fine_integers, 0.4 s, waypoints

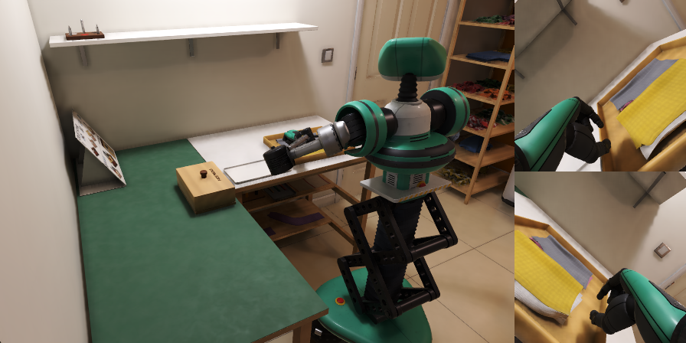R 570 -151 79, 45 1 -89, 88 14 45, 11, tips 15 28 124, 15 65 125, 7 44 74, -10 40 66, -21 39 59. L 573 153 75, 46 2 -89, -88 12 -45, 12, tips 15 -28 124, 15 -66 125, 7 -44 74, -10 -40 66, -22 -39 60. Base. Camera -858 1018 815, 80 -38 -47, -43 -90 0
57002,-15124,7902,18070,20812,4395,1111,1495,2845,12441,1492,6543,12523,651,4371,7414,-973,4016,6604,-2118,3928,5936,57317,15269,7549,-18226,20510,-4195,1205,1524,-2777,12431,1522,-6558,12512,654,-4406,7410,-1014,-4008,6594,-2160,-3894,5979,0,0,0

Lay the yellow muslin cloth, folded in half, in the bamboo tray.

57069,-15272,10432,18397,21152,4046,1103,1476,2758,12429,1456,6577,12525,644,4371,7424,-975,4022,6548,-2148,3962,5864,57354,15342,10482,-18588,20900,-3722,1250,1471,-2708,12429,1530,-6583,12537,649,-4414,7429,-1029,-4021,6504,-2132,-3897,5995,-11,-6,-4
